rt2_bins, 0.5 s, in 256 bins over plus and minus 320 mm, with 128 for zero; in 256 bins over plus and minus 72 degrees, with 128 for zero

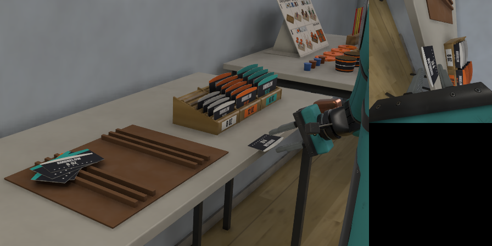R 341 -413 10, 87 -5 -49, 49 -3 87, 35. Camera 16 602 430, 48 -81 -34, -86 -51 2

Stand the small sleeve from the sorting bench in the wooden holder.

0 132 127 126 126 100 129 186
